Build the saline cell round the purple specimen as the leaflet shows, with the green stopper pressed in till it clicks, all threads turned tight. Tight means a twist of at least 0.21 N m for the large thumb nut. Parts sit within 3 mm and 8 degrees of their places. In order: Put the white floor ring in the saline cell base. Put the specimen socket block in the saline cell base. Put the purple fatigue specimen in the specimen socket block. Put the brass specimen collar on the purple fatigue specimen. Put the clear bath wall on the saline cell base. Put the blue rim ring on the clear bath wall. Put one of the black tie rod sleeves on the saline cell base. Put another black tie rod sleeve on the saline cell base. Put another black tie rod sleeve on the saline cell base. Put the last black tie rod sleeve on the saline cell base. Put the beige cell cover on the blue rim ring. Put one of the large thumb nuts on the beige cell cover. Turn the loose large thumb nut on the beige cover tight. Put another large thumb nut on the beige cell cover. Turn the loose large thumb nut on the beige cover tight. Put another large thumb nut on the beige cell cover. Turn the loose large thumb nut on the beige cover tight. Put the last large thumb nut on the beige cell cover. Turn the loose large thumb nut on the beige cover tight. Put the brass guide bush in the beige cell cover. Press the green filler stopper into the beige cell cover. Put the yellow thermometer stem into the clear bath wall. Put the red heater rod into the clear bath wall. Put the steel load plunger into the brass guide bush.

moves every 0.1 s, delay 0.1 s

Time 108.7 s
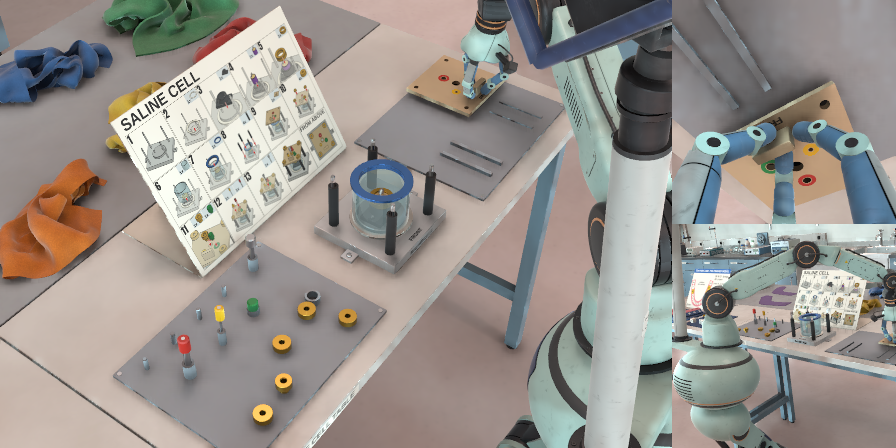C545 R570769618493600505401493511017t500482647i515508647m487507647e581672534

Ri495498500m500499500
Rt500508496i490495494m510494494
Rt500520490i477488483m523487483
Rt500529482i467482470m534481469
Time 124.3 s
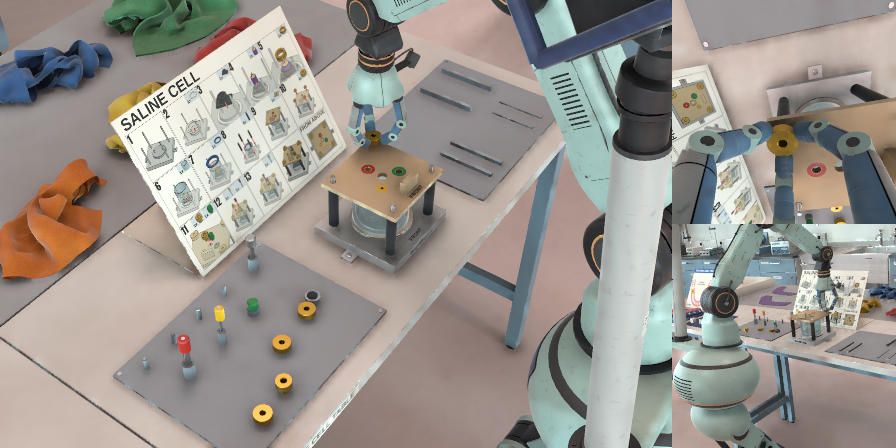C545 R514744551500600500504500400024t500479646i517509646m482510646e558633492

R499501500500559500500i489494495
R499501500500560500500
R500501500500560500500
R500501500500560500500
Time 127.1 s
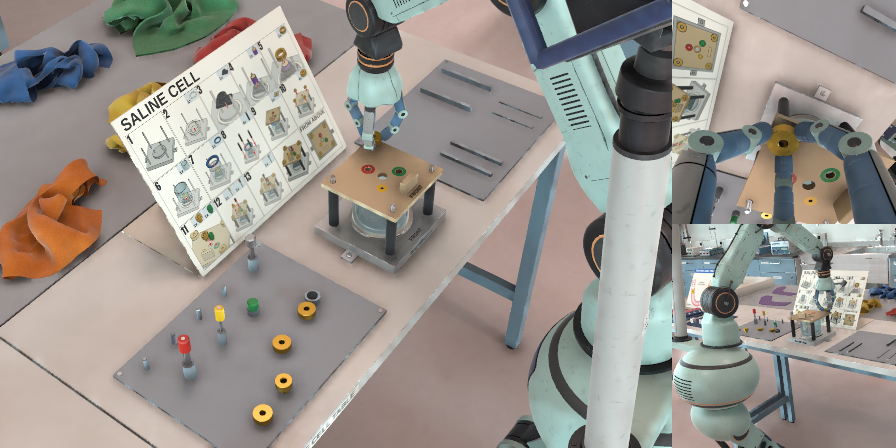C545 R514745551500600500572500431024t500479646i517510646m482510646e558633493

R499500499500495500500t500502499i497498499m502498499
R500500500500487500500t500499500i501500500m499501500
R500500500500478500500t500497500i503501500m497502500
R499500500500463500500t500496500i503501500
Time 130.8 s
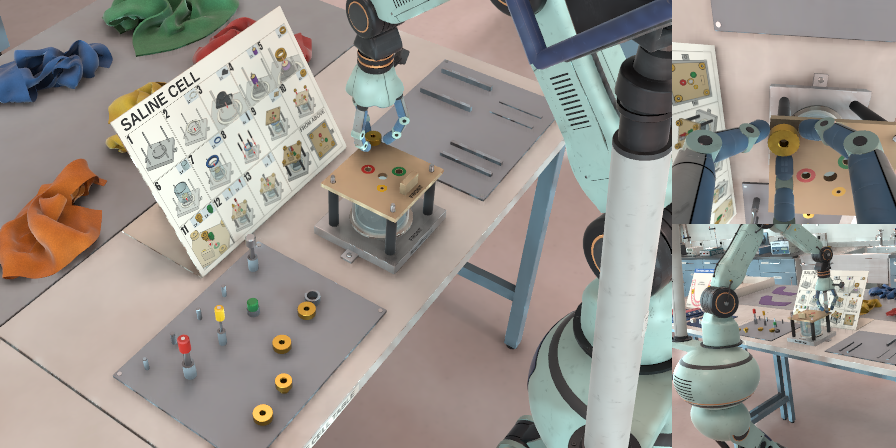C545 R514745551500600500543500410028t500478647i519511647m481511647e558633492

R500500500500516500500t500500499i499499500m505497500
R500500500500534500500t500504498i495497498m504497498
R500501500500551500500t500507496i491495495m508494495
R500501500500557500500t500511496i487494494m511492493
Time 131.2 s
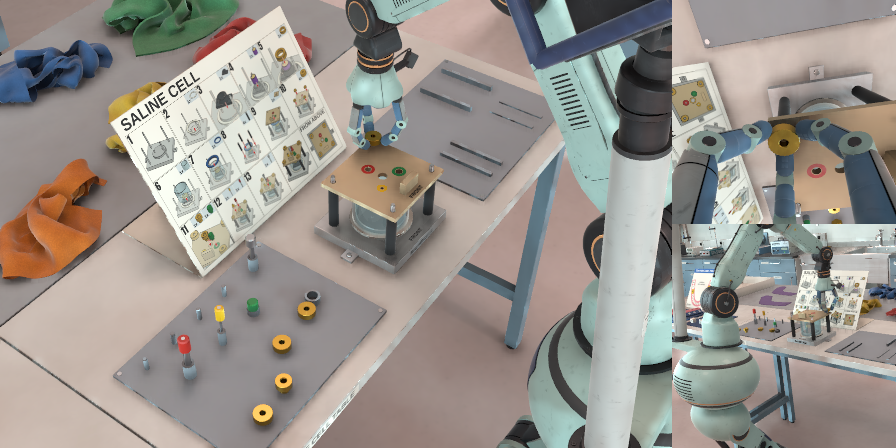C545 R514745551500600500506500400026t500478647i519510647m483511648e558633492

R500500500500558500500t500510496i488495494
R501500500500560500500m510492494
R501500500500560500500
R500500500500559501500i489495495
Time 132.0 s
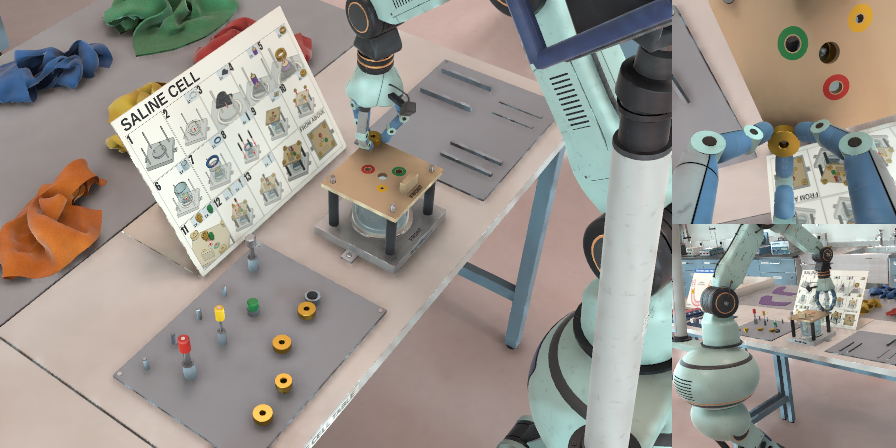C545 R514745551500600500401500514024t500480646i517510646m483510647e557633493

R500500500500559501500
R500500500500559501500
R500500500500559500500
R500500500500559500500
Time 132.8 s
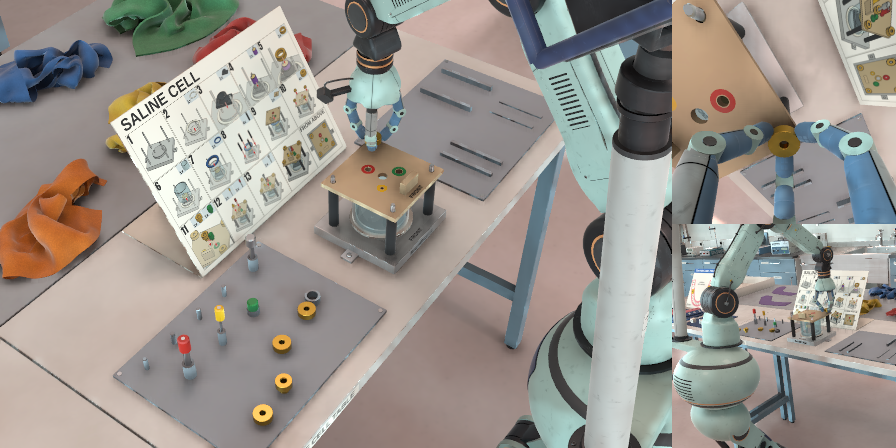C545 R514745551500600500534500594024t500480646i517510646m483511647e558633493

R500500500500559500500
R500500499500559500500
R500500499500559500500
R500500500500560500500
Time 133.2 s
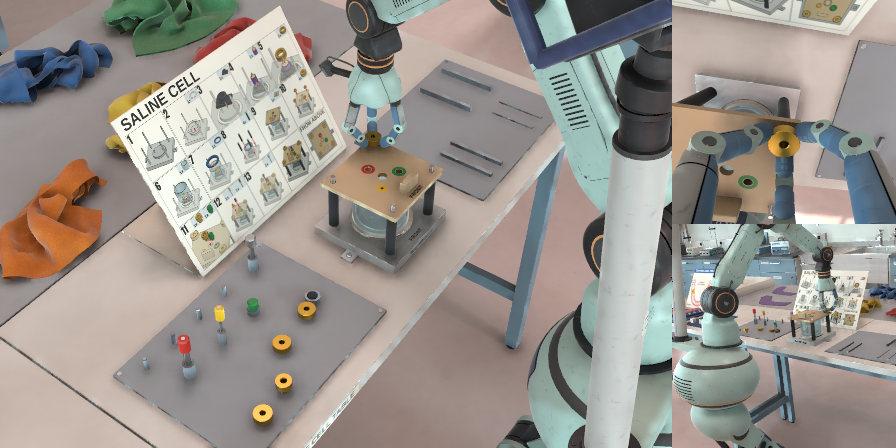C545 R514745551500600500595500532024t500480646i517510646m483511646e558633493

R500500500500558500500
R500500500500560500500
R500500500500555500500
R500499499500535500500
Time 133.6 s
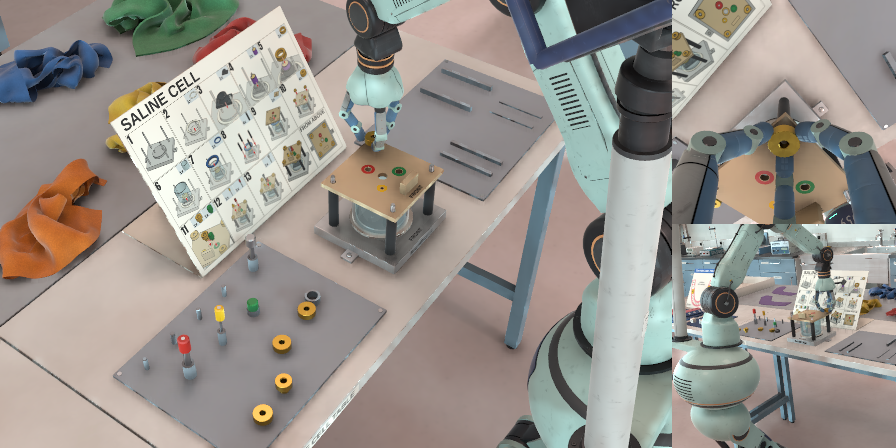C545 R514745551500600500585500448024t500480646i517510646m483511646e558633493

R500499499500513499500
hold
R500500500
Rt500506497i491496496m508494496
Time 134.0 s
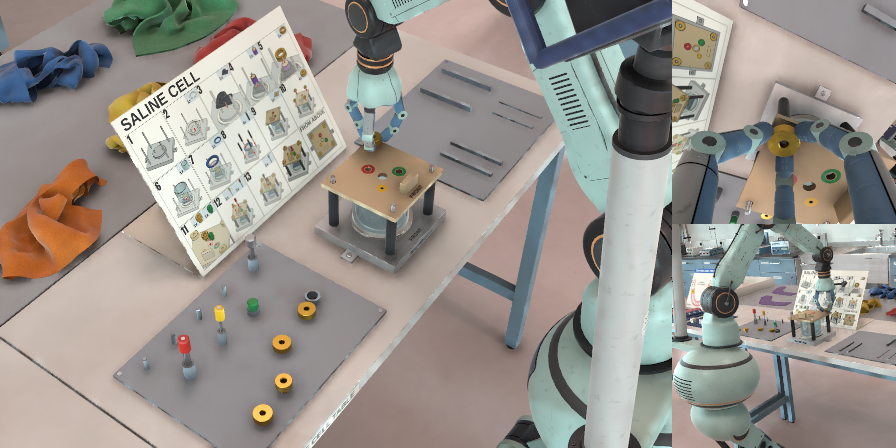C545 R514745551500600500573500431024t500480646i517510646m483510646e557633493

R500499500500498500500t500502499i497499499m503498499
R500499500500495500500t500499500i501501500m499501500
R500499500500488500500t500497500i503502500m497502500
R500499500500478500500t500495500i504502500m496502500
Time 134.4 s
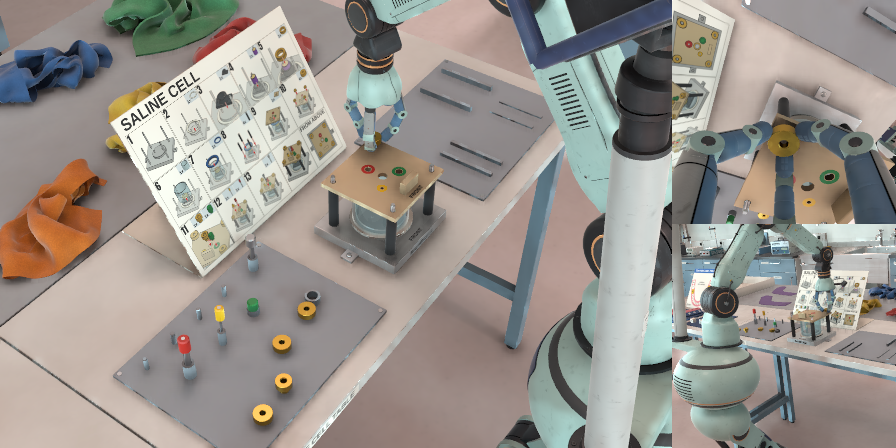C545 R514745551500600500577500436027t500478647i518511647m482511647e557633493

R500500500500462500500
R500500500500449500500i503501500m497502500
R500500500500444500500m498501500
R500500500500441500500
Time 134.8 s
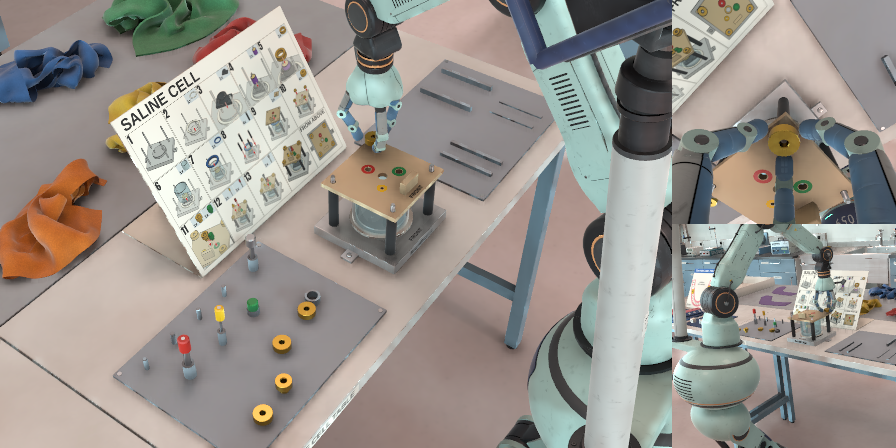C545 R514745551500600500600500492035t500474646i522513647m478513647e557633493

R500500500500442500500
R500500500500441500500
R500500500500441500500
R500500500499440500500
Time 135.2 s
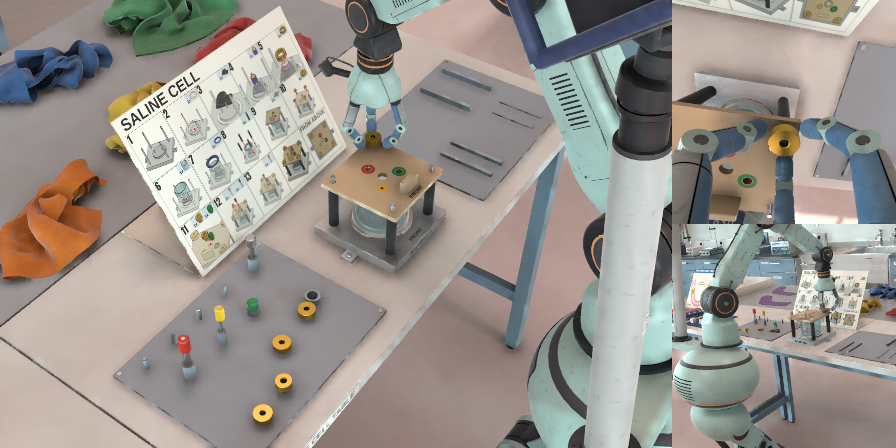C545 R514745551500600500570500571036t500474646i523513647m477513647e558633493

R500500500499441500500
R500500500500441500500
R500500500500441500500
R500500500500441500500
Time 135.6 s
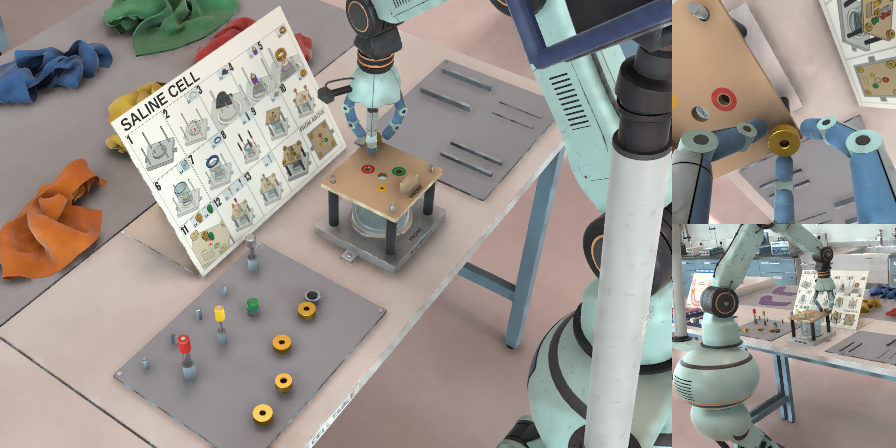C545 R514745551500600500489500599036t500474646i523513647m477513647e558633493

R500500500500441500500
R500500500500442499500
R500500500500442499500
R500500500500441500500
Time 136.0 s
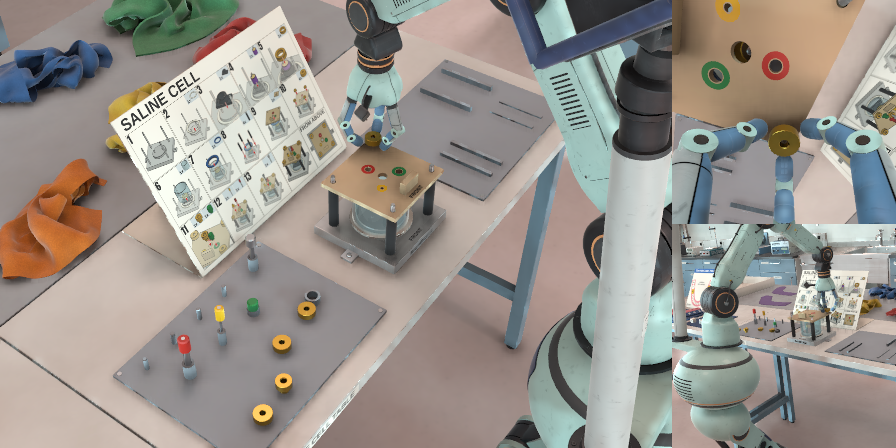C545 R514745551500600500416500555036t500474646i523513647m477513647e557633493

R500500500500441500500
R500500500500442500500
R500500500500442500500
R500500500500441500500
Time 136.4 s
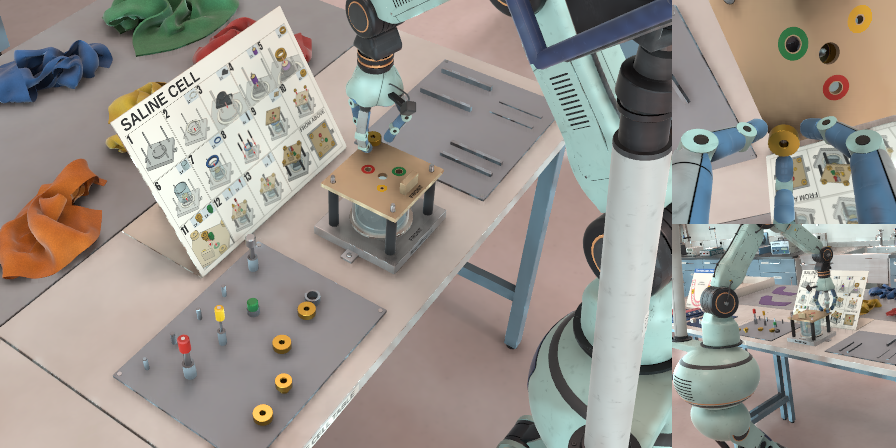C545 R514745551500600500404500470036t500474646i523513647m477513647e558633493

R500500500500441500500
R500500500500441500500
R500500500500441500500
R500500500500441500500
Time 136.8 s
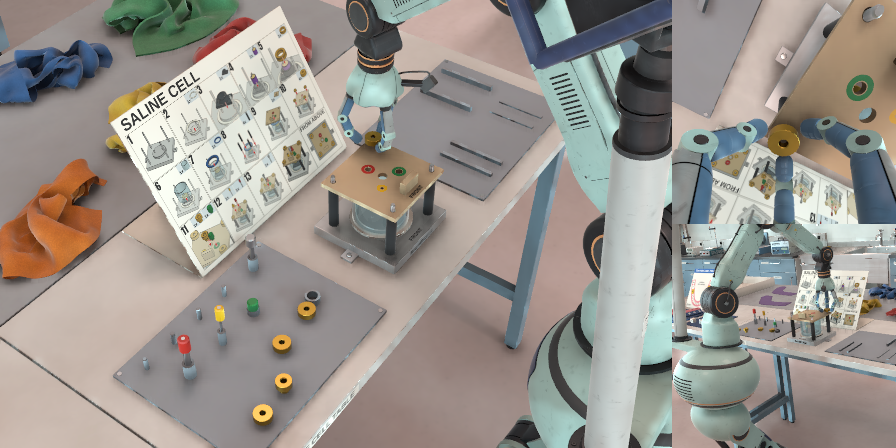C545 R514745551500600500462500407036t500474646i523513647m477513647e558633493

R500501500500441500500
R500501500501445500500
R500500500501466500500
R500500500500488500500
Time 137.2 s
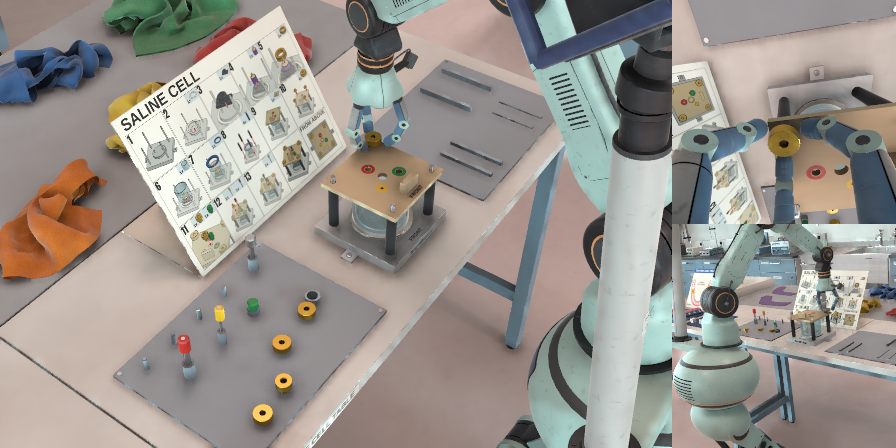C545 R514745551500600500542500409036t500474646i523513647m477513647e558633493

R500500500
hold
Rt500505500i496498500m505497500
R500500500500502500500
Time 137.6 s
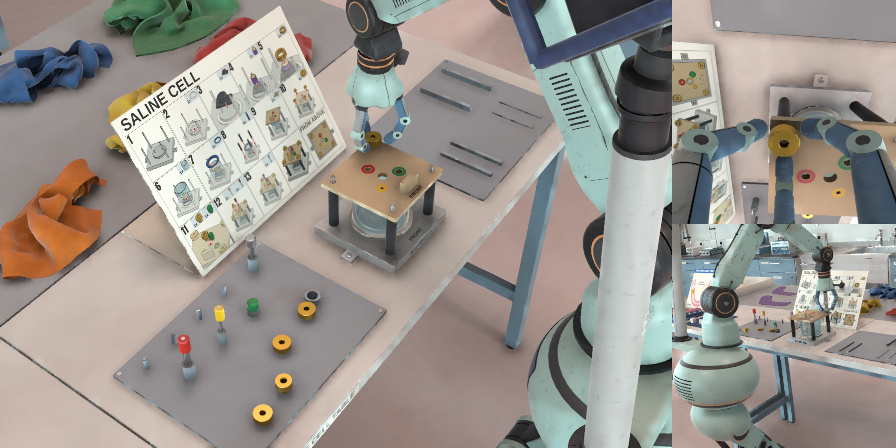C545 R514745551500600500545500411035t500475646i522513647m478513647e558633493

R500500500500505500500i496498500
R500500500500510500500t500505500i496497500m505497500
R500500500500517500500t500499500i496497500m505497500
R500500500500533500500t500501499i499499499m502499499
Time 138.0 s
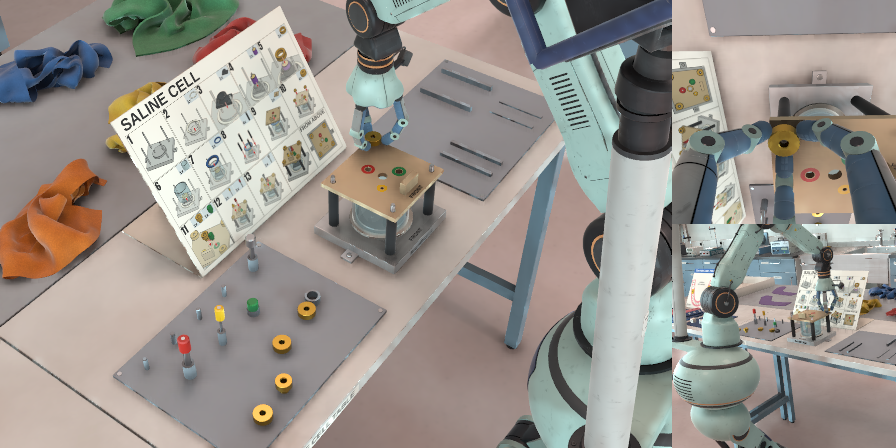C545 R514745551500600500531500405026t500479647i519510647m482511648e558633493

R500500500500550500500t500504498i494498497m505496497
R500500500500557500500t500509497i490497496m508493495
R500500500500559500500t500510496i488496495m510491494
R500500500500560500500
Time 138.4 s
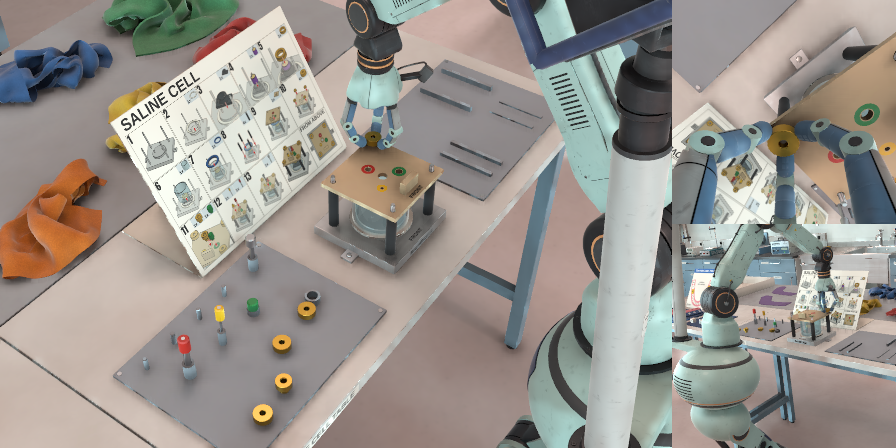C545 R514745551500600500453500412024t500479646i517510646m483511647e558633493

R500500500500559500500m510491494
R500500500500559500500i490495495
R500500500500560500500
R500500500500559500500
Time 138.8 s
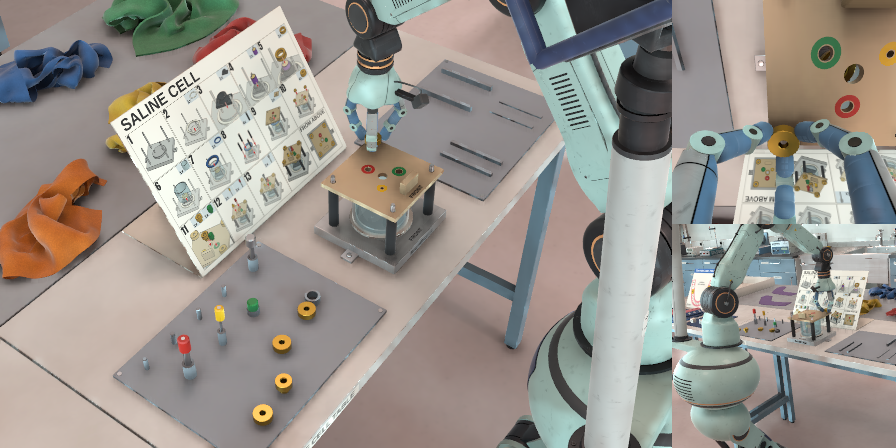C545 R514745551500600500402500482024t500480646i517510646m483511647e557633493

R500500500500559500500
R501500500500559500500
R501500500500559501500
R501500500500559501500
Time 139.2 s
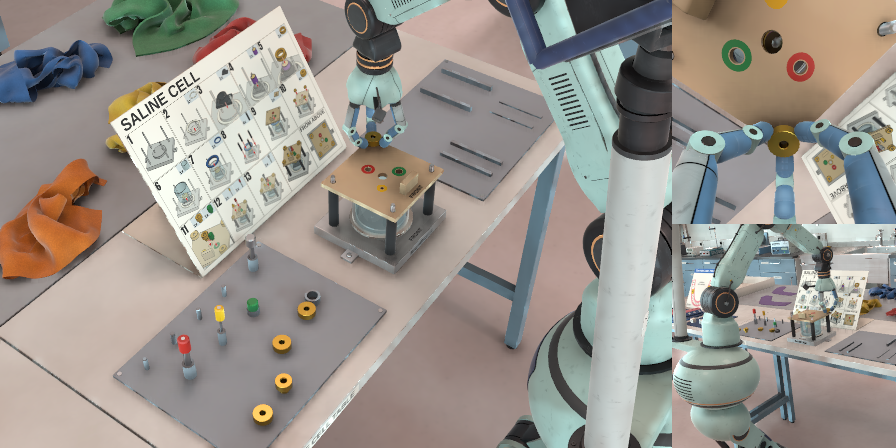C545 R514745551500600500424500565024t500480646i517510646m483511647e557633493

R500499500500558500500
R500500500500559500500
R500500499500560500500
R501499499500560500500
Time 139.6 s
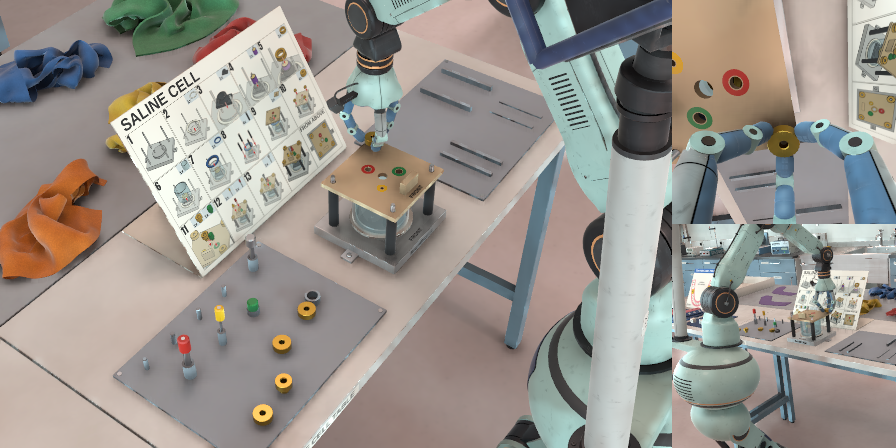C545 R514745551500600500501500600024t500480646i517510646m483511647e557633493

R500500500500560500500
R500500499500560500500t500508497m510490494
R500499499500559500500
R500500499501559500500
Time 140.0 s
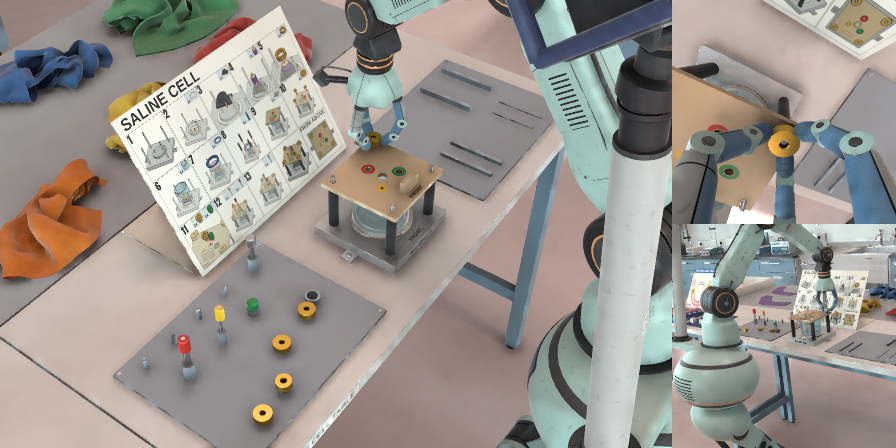C545 R514745551500600499579500561024t500480646i517510646m483511647e557633493

R500500499501559500500
R500499499500559501500
R500500500500559501500
R500500500500559500500
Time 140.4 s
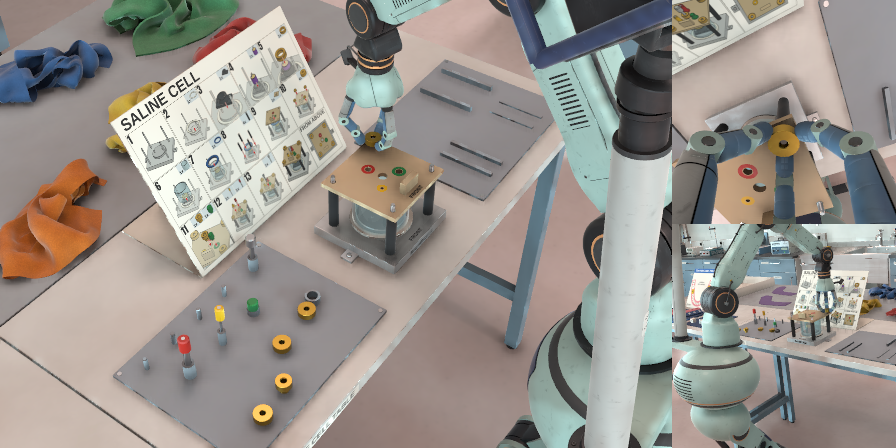C545 R514746551500600500597500477024t500479646i517510646m483510646e558633493

R500499499500555500500
R500499500500535500500
R500500500500513500500
hold
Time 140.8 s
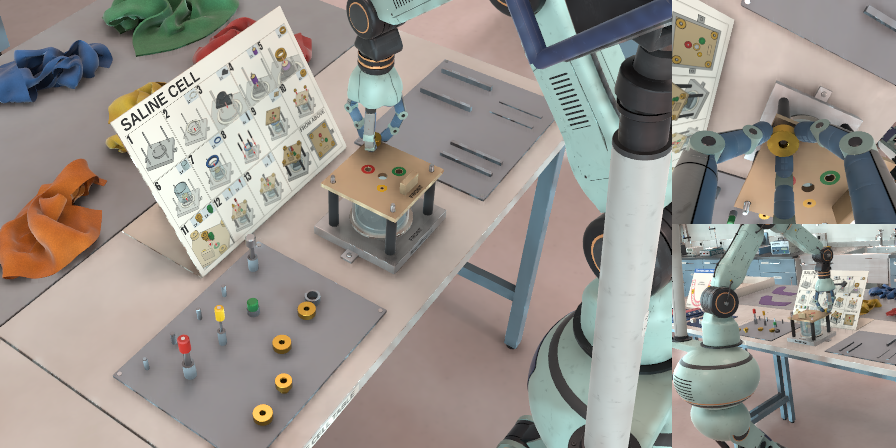C545 R514746551500600500572500431024t500479646i517510646m483510646e558633493

hold
R499499500500498499500t500507498i492497497m507493496
R499499500500495499500t500502499i497499499m502497499
R500499500500487500500t500499500i501500500m499501500
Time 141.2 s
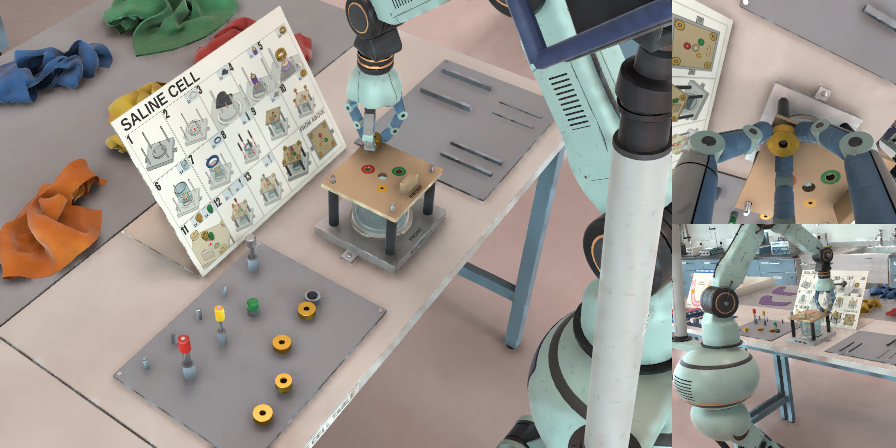C545 R514745551501600500575500433025t500479647i517510646m482510647e557633493

R500499499500478500500t500496500i503501500m498502500
R500499500500463500500t500495500i504501500m497503500
R500500500500449500500
R500500500500443500500t500498500
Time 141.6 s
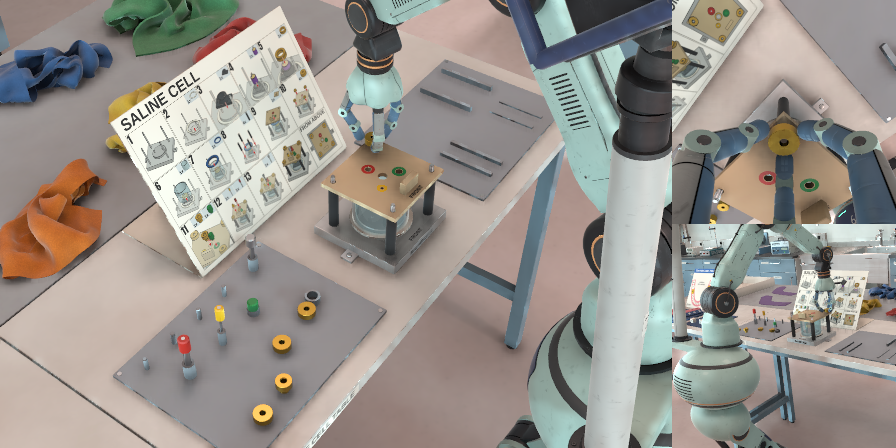C545 R514745551500600500598500481033t500474647i521512646m480513647e557633493

R500500500500442500500i502501500m498501500
R500500500500441500500
R500500500500441500500
R500500500500441500500i501501500m499500500
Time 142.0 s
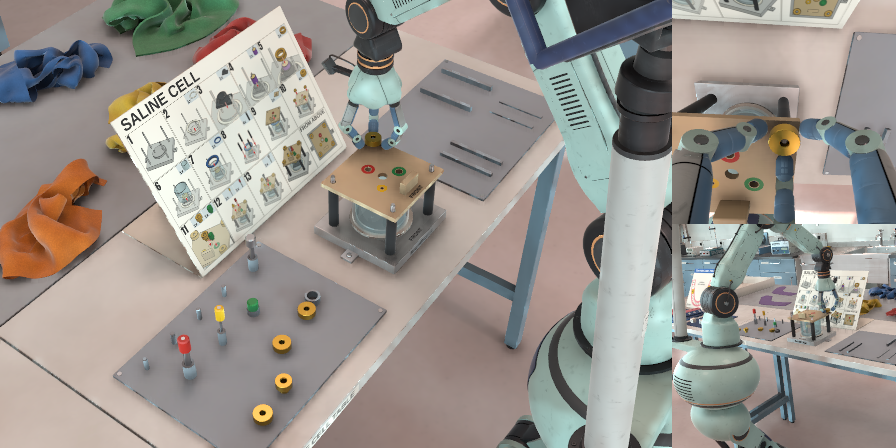C545 R514745551500600500577500564036t500474647i522513646m478513647e558633493

R500500500499442499500
R500500500499442499500
R500500500500442500500
R500500500500441500500
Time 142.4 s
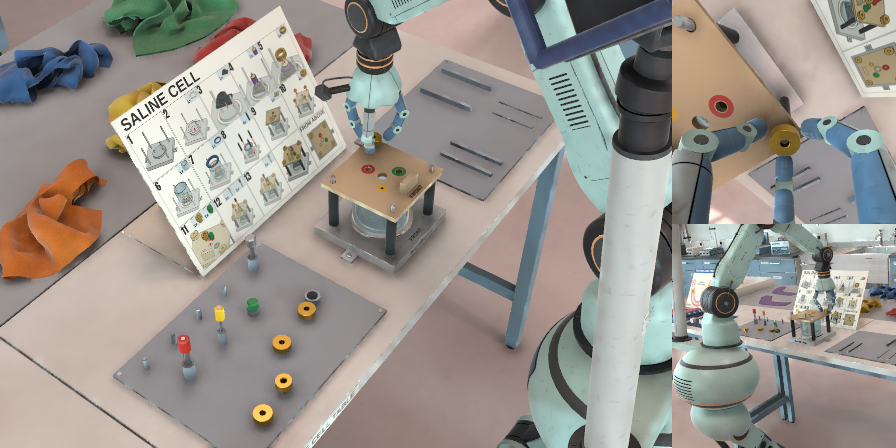C545 R514745551500600500501500600037t500474647i523513647m477513647e557633493

R500500500500441500500
R500500500500441500500
R500500500500441500500
R500500500500441499500
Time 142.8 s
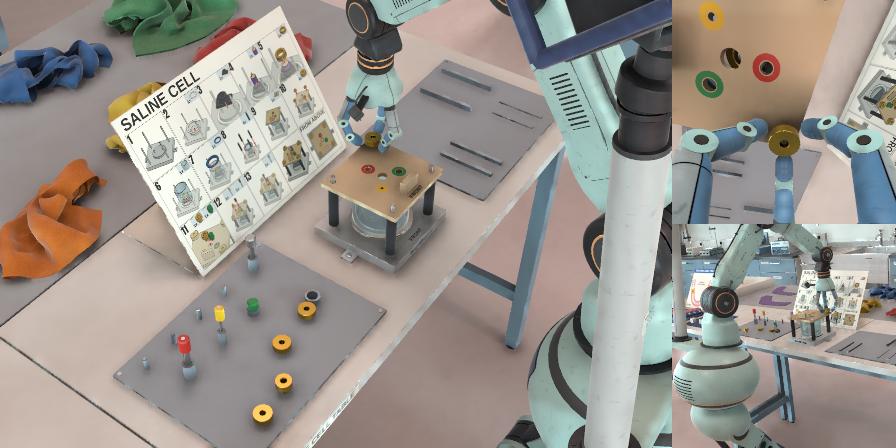C545 R514745551500600500423500564037t500474647i523513647m477513647e558633493

R500500500500441499500
R500500500499442500500
R500500500499442500500
R500500500500441500500
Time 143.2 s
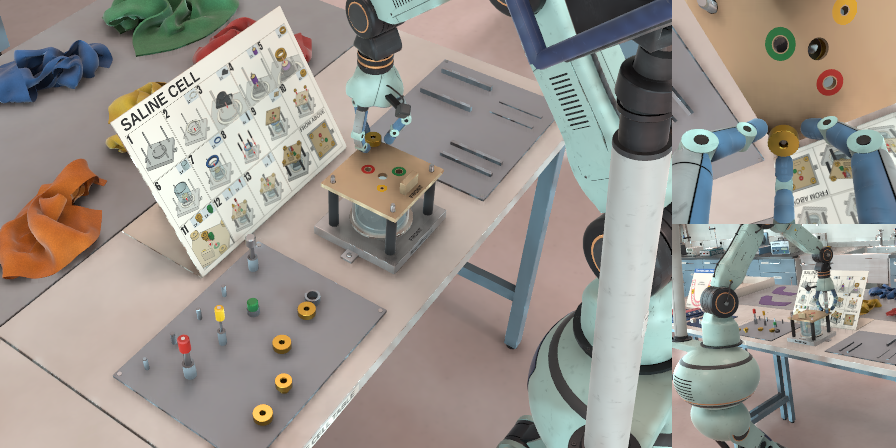C545 R514745551500600500402500482037t500474647i523513647m477513647e558633493

R500500500500441500500
R500500500500441500500
R500500500500442500500
R500500500501442500500
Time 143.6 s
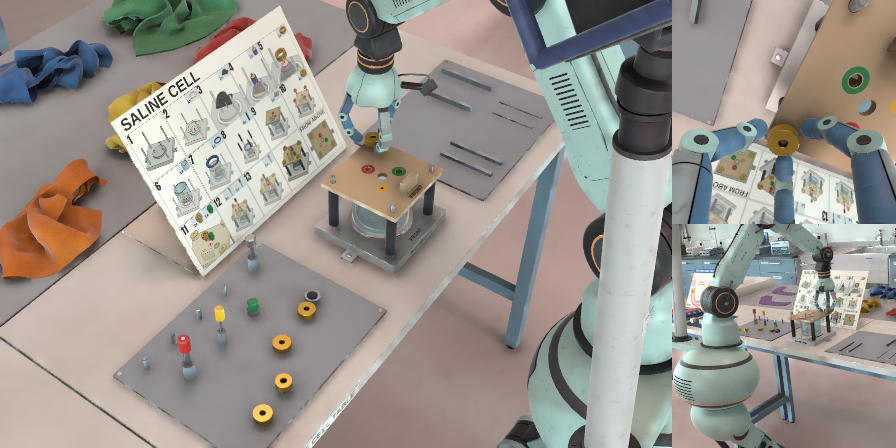C545 R514745551500600499452499412037t500474647i523513647m477513647e558633493

R500500500501442500500
R500500500500442499500
R500501500500445499500
R500501500500465500500
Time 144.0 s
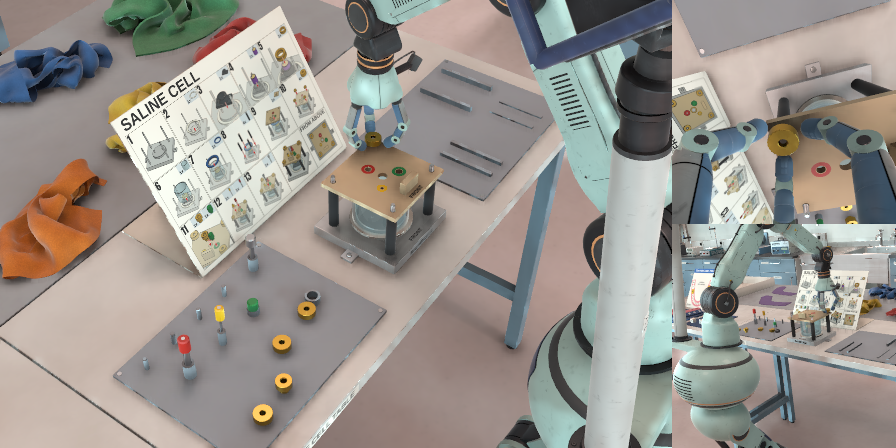C545 R514745551500600500535500407037t500474647i523513647m477513647e557633493

hold
hold
hold
R500500500500502500500t500505500i496498500m505497500
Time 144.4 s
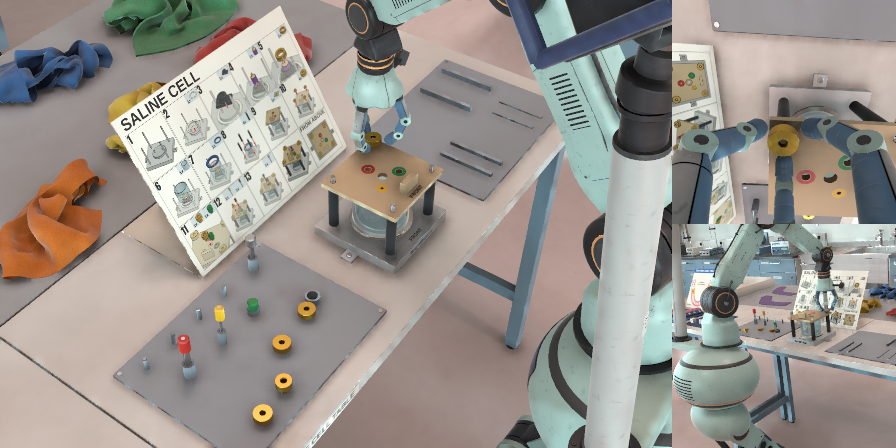C545 R514745551500600500545500411037t500474647i523513647m477513647e557633493

R500500500500505500500
R500500500500509500500t500505500i496498500m505497500
R500500500500517500500t500505500i496497500m505497500
R500500500500534500500t500500499i496497500m505497500
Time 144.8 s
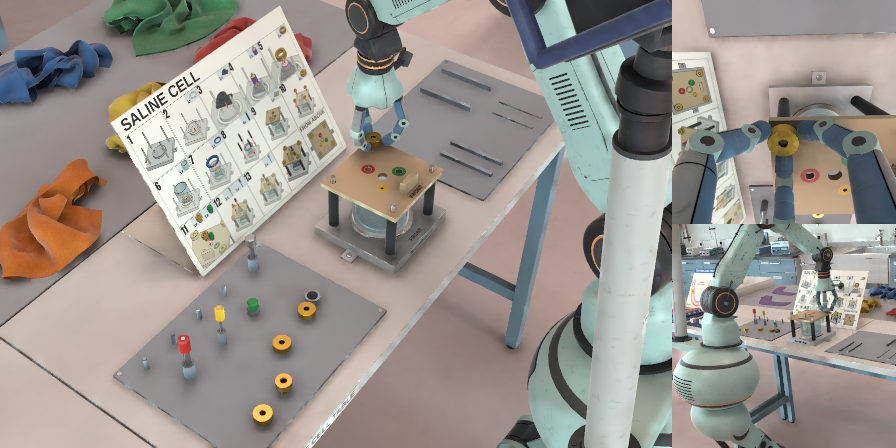C545 R514745551500600500531500405027t500478647i519511647m482511647e557633493

R500500500500550500500t500499499i496497500m501499499
R500500500500556500500t500504498i496499498m504496497
R500500500500559500500t500509497i493498496m508494495
R500501501500559500500t500512496i489496494m513491493
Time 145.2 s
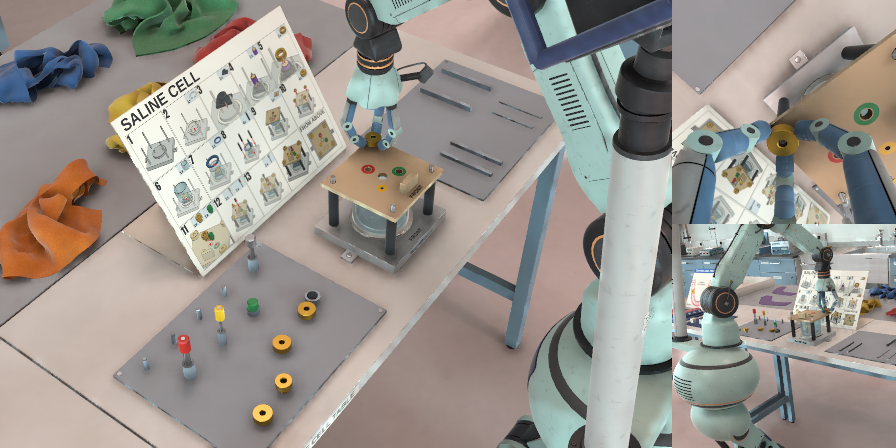C545 R514745551500600500452500412025t500479646i518509646m483511647e557633493

R500500500500559500500
R500500500500560500500m512490494
R500500500500559500500t500509497
R500500500500559500500m511490494
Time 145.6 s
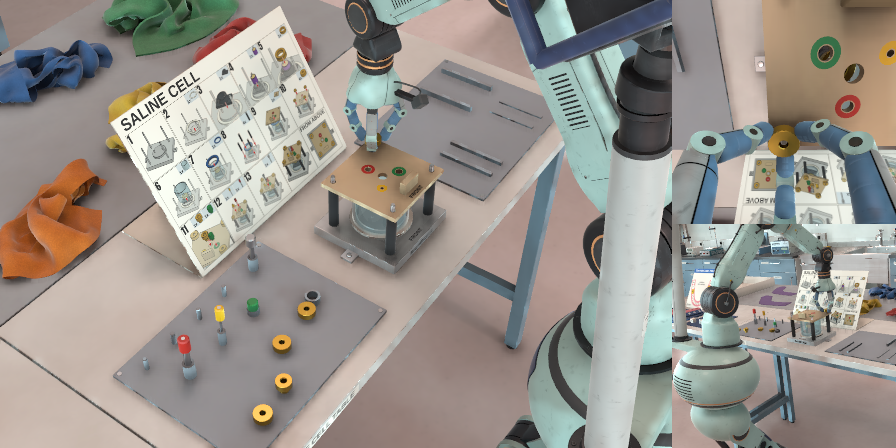C545 R514746551500600500402500481024t500480646i517510646m483511647e557633493

R500500500501559500500
R500500500501560500500
R500500500500560501500
R500500500500558501500
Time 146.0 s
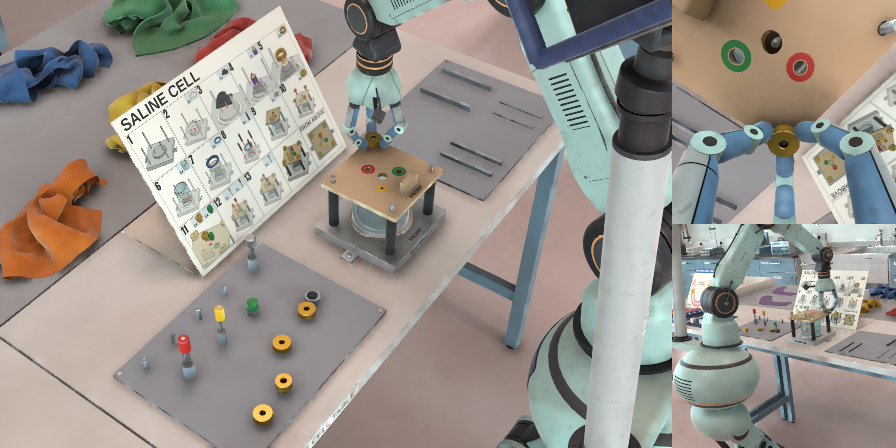C545 R514746551500600500423500564024t500480647i517510646m483511647e557633493

R500500500500559500500
R500500500500560500500
R500500500500559501500
R501500500501559501500
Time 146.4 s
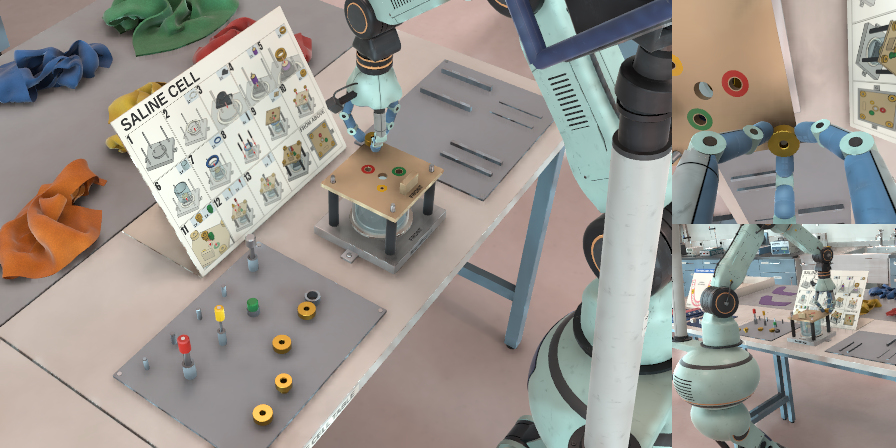C545 R514746551500600500502500600024t500480647i517510646m483511647e557633493

R500500500501559500500
R500500499500560500500
R500500499500559500500
R500500500500559500500
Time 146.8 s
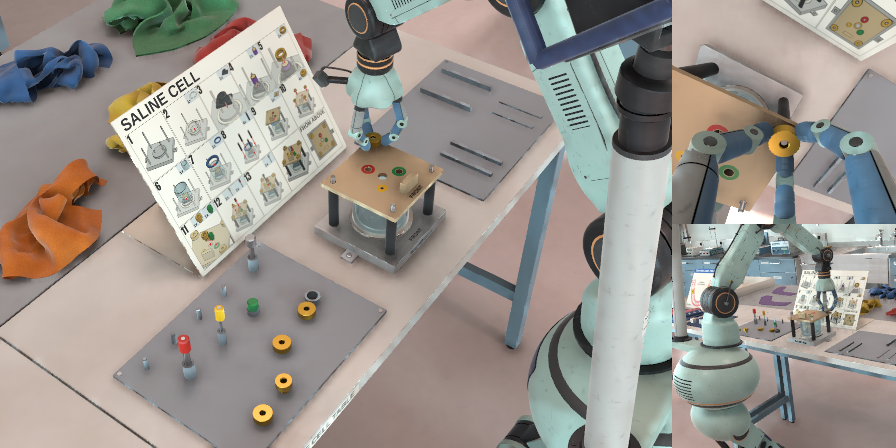C545 R514746551500600500579500561024t500480647i518510646m483511647e557633493

R500500500500559500500
R500500499501559500500
R500500499501560500500
R500500500500559500500i489495495m511489493
